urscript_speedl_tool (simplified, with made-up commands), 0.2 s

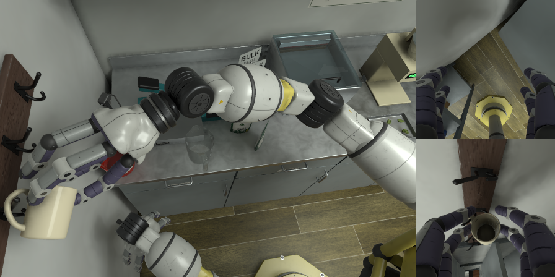R -295 532 167, -81 19 -56, 11 98 16, 50, tips 29 -38 235, 29 38 235, -29 48 236, -29 -47 236. L -226 1315 157, 0 100 0, 48 0 88, 202, tips 29 117 235, 29 -117 234, -29 -117 234, -29 117 234. Camera 2019, 3 89 46, 100 -4 0

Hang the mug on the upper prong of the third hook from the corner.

right: speedl(in_tool([-0.001, 0.012, 0.008, 0.01, 0.01, -0.02]), a=5)
right: rq_move(192)
right: set_thumb([0.000, 0.000, 0.000])
right: set_index([0.000, 0.000, 0.000])
right: set_middle([0.000, 0.000, 0.000])
right: set_ring([0.000, 0.000, 0.000])
left: speedl(in_tool([0.000, 0.000, 0.000, 0.00, 0.00, 0.00]), a=5)
left: rq_move(0)
left: set_thumb([0.000, 0.000, 0.000])
left: set_index([0.000, 0.000, 0.000])
left: set_middle([0.000, 0.000, 0.000])
left: set_ring([0.000, 0.000, 0.000])
